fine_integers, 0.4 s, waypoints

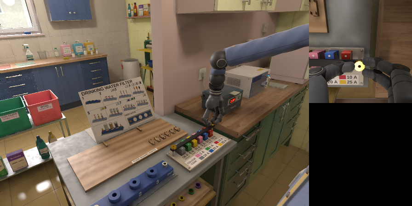R 653 -464 54, 0 0 -100, 1 -100 0, 16, tips 0 -25 159, 15 13 161, -15 15 161. Base. Camera 107 311 596, 75 -52 -41, -59 -81 -4
65320,-46363,5420,31409,162,-29,1615,0,-2479,15894,1517,1309,16054,-1517,1462,16066,0,0,0

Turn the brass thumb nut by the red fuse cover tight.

65210,-46237,5331,29175,-11564,23,52,0,-1167,15340,1517,560,15623,-1517,512,15554,1,1,4
